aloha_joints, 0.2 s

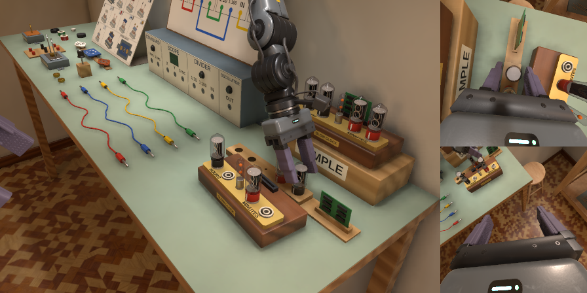R joints 15 38 -43 124 -57 -38 -122, 357 -27 1132, 26 59 -76, 90 -43 -2, 94. L joints 7 68 -60 90 -6 -20 -99, 389 459 929, 49 0 -87, 0 -100 0, 47. Torso joints 698. Base. Camera 776 -32 1381, -68 50 -54, 59 81 0
[0.130, 1.181, -1.046, 1.568, -0.113, -0.355, -1.724, 0.50, 0.259, 0.660, -0.748, 2.158, -0.998, -0.661, -2.134, 1.00, 0.698, 0.000, 0.000, 0.000]

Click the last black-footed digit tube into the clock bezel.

[0.130, 1.182, -1.046, 1.568, -0.113, -0.355, -1.724, 0.08, 0.259, 0.660, -0.748, 2.158, -0.998, -0.661, -2.134, 1.00, 0.698, 0.000, 0.000, 0.000]
